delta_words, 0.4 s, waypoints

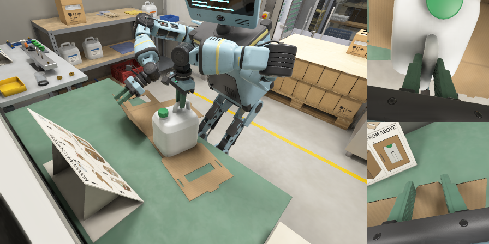R -281 551 837, -73 50 -46, -53 0 85, 39. L 10 485 724, -2 100 -1, -54 0 84, 18. Base. Camera 1503, 3 63 78, 100 -4 0

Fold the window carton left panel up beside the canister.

R right 45 up 13 away 26 tipright 1 close 39 L down 9 ccw 1 tipright 1 close 18 B500500500
